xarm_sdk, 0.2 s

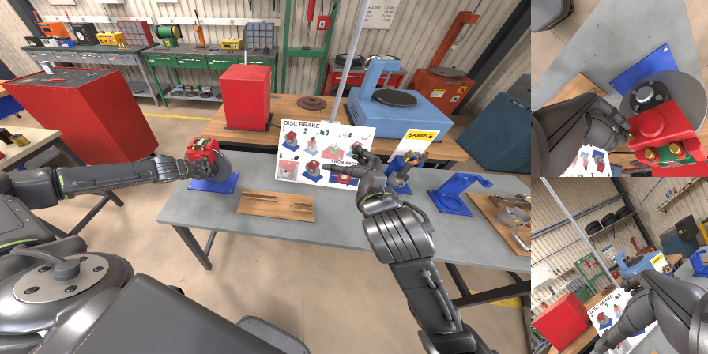R 489 -10 1192, 57 79 -23, 82 -56 9, 81, tips 13 -10 103, 18 89 104, 3 90 105, -11 90 102, -24 88 86. L 517 453 1001, 97 23 -9, 0 35 94, 3, tips 12 -30 104, 20 -43 105, 5 -48 105, -9 -36 47, -18 -35 43. Base. Camera 127 33 1458, 64 27 -72, 38 -92 0
right.set_servo_cartesian([489.3, -10.2, 1192.2, 158.7, -75.7, 76.1])
right.set_gripper_position(850)
right.move_thumb(12.5, -10.3, 103.3)
right.move_index(17.8, 89.0, 104.3)
right.move_middle(3.3, 89.6, 105.3)
right.move_ring(-10.6, 89.9, 102.2)
right.move_little(-23.7, 87.8, 85.8)
left.set_servo_cartesian([517.5, 452.8, 1000.6, 95.4, 19.8, 104.9])
left.set_gripper_position(30)
left.move_thumb(12.0, -30.2, 104.3)
left.move_index(20.4, -43.3, 105.4)
left.move_middle(5.3, -48.0, 105.4)
left.move_ring(-8.6, -35.8, 46.8)
left.move_little(-18.2, -34.8, 42.8)
base.move(0.0, 0.0, 0.0)

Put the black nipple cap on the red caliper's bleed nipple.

right.set_servo_cartesian([489.5, -10.1, 1192.2, 159.0, -75.7, 75.9])
left.set_servo_cartesian([523.7, 455.0, 1000.3, 94.9, 19.7, 104.6])
left.set_gripper_position(0)
left.move_thumb(13.6, -41.6, 100.3)
left.move_index(18.7, -38.6, 103.6)
left.move_middle(4.9, -40.0, 101.4)
left.move_ring(-8.9, -35.2, 47.3)
left.move_little(-17.8, -34.8, 42.8)
base.move(0.1, 0.0, 0.0)
